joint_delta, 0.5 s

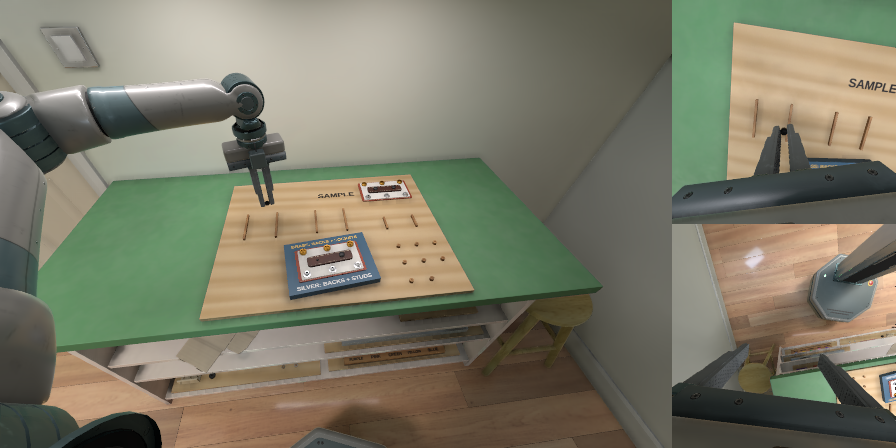R joints 17 109 11 120 -59 104 -147, 347 -492 319, 0 0 -100, 0 100 0, 128. L joints 99 49 -99 98 95 -87 -96, 624 313 101, 1 1 -100, 58 -82 0, 13. Torso joints 615. Base. Head 12 44. Camera 134 17 544, 70 15 -70, 22 -98 0

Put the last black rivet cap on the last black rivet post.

R500500500499501500500500 L505443507661507514716488 B500500500
